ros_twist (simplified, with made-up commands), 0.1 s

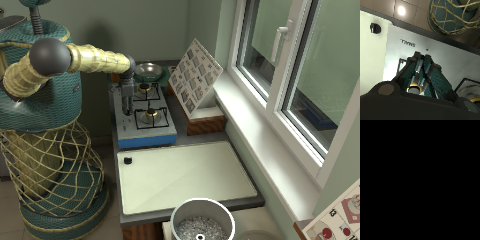R 489 -43 169, 1 0 -100, -46 89 0, 11. Base. Camera 982 -1243 1006, -16 81 -57, 97 23 5

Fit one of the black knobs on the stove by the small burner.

twist: {linear: {x: -0.001, y: 0.017, z: -0.092}, angular: {x: 0.08, y: -0.02, z: -0.11}}
gripper: {position: 0.000}
cmd_vel: {linear: {x: 0.000, y: 0.000}, angular: {z: 0.00}}
